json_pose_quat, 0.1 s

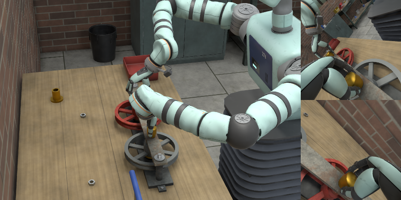R 514 -110 116, -1 0 -100, 99 -11 -1, 23, tips 11 21 104, 21 57 105, 3 56 104. L 515 112 116, 0 1 -100, 26 97 1, 22, tips 10 -22 104, 20 -58 105, 3 -57 105. Base. Camera 760 1247 970, -18 -83 -53, -98 21 0
{"right": {"position": [0.514, -0.110, 0.116], "rotation": [0.003, -0.743, -0.669, 0.004], "gripper": 0.023, "thumb": [0.011, 0.021, 0.104], "index": [0.021, 0.057, 0.105], "middle": [0.003, 0.056, 0.104]}, "left": {"position": [0.515, 0.112, 0.116], "rotation": [0.003, -0.132, -0.991, -0.006], "gripper": 0.022, "thumb": [0.010, -0.022, 0.104], "index": [0.020, -0.058, 0.105], "middle": [0.003, -0.057, 0.105]}, "base": [0.000, 0.000, 0.000]}

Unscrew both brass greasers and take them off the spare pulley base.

{"right": {"position": [0.514, -0.111, 0.117], "rotation": [0.002, -0.570, -0.821, 0.005], "gripper": 0.008, "thumb": [0.018, 0.061, 0.083], "index": [0.017, 0.028, 0.092], "middle": [0.004, 0.042, 0.099]}, "left": {"position": [0.515, 0.111, 0.118], "rotation": [0.001, 0.099, -0.995, -0.001], "gripper": 0.007, "thumb": [0.019, -0.063, 0.081], "index": [0.016, -0.030, 0.092], "middle": [0.004, -0.040, 0.098]}}
